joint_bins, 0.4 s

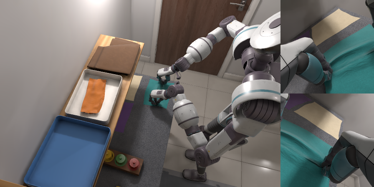R joints 20 64 -55 119 9 -54 73, 471 -296 21, 2 2 -100, 100 -4 2, 0, tips 22 40 152, 30 56 153, 6 53 151. L joints 17 11 -52 108 -14 -81 52, 480 -106 20, 2 -2 -100, -100 4 -2, 0, tips 20 -47 153, 29 -58 153, 6 -61 153. Torso joints 569. Base. Camera 420 898 1522, 10 -57 -82, -97 -23 4

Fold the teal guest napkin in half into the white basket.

129 129 129 131 129 126 128 0 128 128 128 128 128 128 128 128 128 130 129 127 131 129 125 129 0 128 128 128 128 128 128 128 128 128 128 128 128 128
